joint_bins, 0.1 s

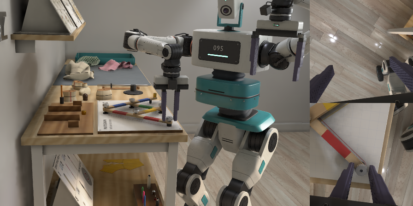R joints 96 17 -95 94 -84 87 -152, 438 -25 47, 0 0 -100, -75 67 0, 34. L joints -33 125 54 89 119 -105 27, 426 370 273, 0 0 -100, 0 -100 0, 128. Torso joints 217. Base. Camera 1542 821 452, -74 -62 -24, -65 76 3

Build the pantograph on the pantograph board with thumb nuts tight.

128 128 128 128 128 128 128 0 128 128 128 128 128 128 128 255 128 128 128 128
